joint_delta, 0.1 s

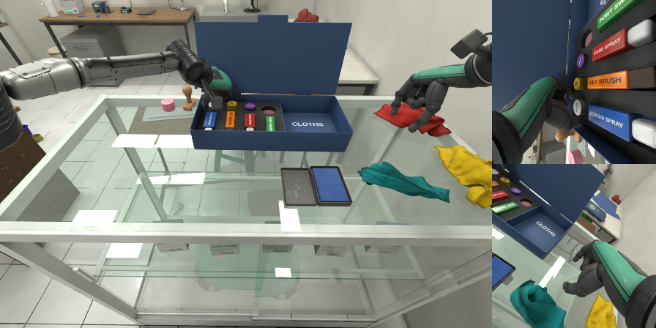R joints 111 78 -105 100 -88 56 -162, 515 -354 133, -2 14 -99, 99 13 0, 33, tips 15 14 125, 15 80 125, 7 43 74, -10 40 66, -21 39 59. L joints 97 23 -107 64 75 -37 -6, 699 94 62, 39 30 -87, -64 77 -2, 25, tips 15 -19 125, 14 -75 126, 6 -43 72, -10 -41 62, -22 -40 57. Torso joints 361. Base. Head 0 44. Camera 94 0 415, 70 0 -71, 0 -100 0

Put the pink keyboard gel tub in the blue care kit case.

Rt500500500i500500500m500500500r500500500l501500499 L500500500500500500500501t499500500i500500500m500499502r500500504l500500501 B500500500
